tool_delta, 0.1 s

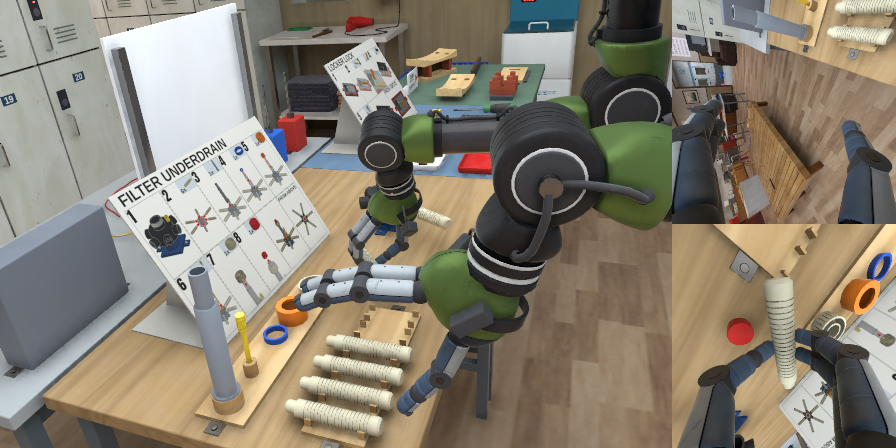R 12 523 875, -41 91 2, -85 -38 -35, 18, tips 0 -17 144, 12 18 146, -12 18 146. L -7 344 417, -81 56 18, 55 83 -12, 126, tips 0 75 145, 12 -74 147, -12 -74 147. Base. Camera 590, -4 45 89, 100 10 0

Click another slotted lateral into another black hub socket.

R430477498496482543485t500522490i500483493m500482493 L500500500i500500500m500500500 B500500500
